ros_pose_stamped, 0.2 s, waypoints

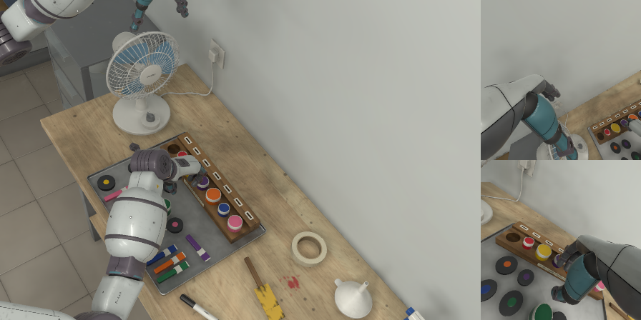R 770 -114 106, 2 1 -100, 100 -2 2, 48, tips 21 24 153, 34 93 155, 9 92 154. L 817 92 581, 0 0 -100, -100 0 0, 119, tips 21 14 152, 30 -130 154, 6 -130 154. Base. Camera 283 -814 1371, 44 43 -79, 79 -60 12
right_pose: {position: {x: 0.7698, y: -0.1139, z: 0.1062}, orientation: {x: 0.713, y: 0.701, z: 0.011, w: 0.001}}
right_gripper: {position: 0.0483}
right_thumb: {thumb_x: 0.0213, thumb_y: 0.0236, thumb_z: 0.1531}
right_index: {index_x: 0.0337, index_y: 0.0927, index_z: 0.1549}
right_middle: {middle_x: 0.0094, middle_y: 0.0919, middle_z: 0.1541}
left_pose: {position: {x: 0.8166, y: 0.0915, z: 0.5806}, orientation: {x: 0.707, y: -0.708, z: -0.001, w: 0.003}}
left_gripper: {position: 0.1190}
left_thumb: {thumb_x: 0.0214, thumb_y: 0.0135, thumb_z: 0.1519}
left_index: {index_x: 0.0299, index_y: -0.1296, index_z: 0.1536}
left_middle: {middle_x: 0.0058, middle_y: -0.1301, middle_z: 0.1545}
base: {forward: 0.0000, left: 0.0000, turn_left: 0.000}

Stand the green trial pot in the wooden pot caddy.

right_pose: {position: {x: 0.7230, y: -0.1166, z: 0.1022}, orientation: {x: 0.713, y: 0.701, z: 0.016, w: 0.000}}
right_gripper: {position: 0.0496}
right_thumb: {thumb_x: 0.0214, thumb_y: 0.0235, thumb_z: 0.1531}
right_index: {index_x: 0.0337, index_y: 0.0926, index_z: 0.1549}
left_pose: {position: {x: 0.8172, y: 0.0919, z: 0.5813}, orientation: {x: 0.707, y: -0.707, z: 0.000, w: 0.000}}
base: {forward: 0.0000, left: 0.0005, turn_left: -0.001}
